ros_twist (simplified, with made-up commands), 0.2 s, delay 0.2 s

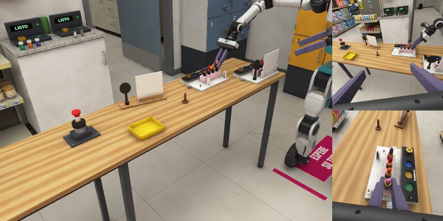R 515 -567 889, 62 0 -78, 0 -100 0, 19. L 573 -57 1130, 32 -80 -50, -93 -37 0, 128. Base. Camera 1759 490 1531, -53 -68 -51, -77 64 -4

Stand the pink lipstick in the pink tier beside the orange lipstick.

right_twist: {linear: {x: -0.003, y: 0.001, z: -0.004}, angular: {x: 0.00, y: 0.00, z: 0.00}}
right_gripper: {position: 0.014}
left_twist: {linear: {x: 0.000, y: 0.000, z: 0.000}, angular: {x: 0.00, y: 0.00, z: 0.00}}
left_gripper: {position: 0.128}
cmd_vel: {linear: {x: 0.000, y: 0.000}, angular: {z: 0.00}}
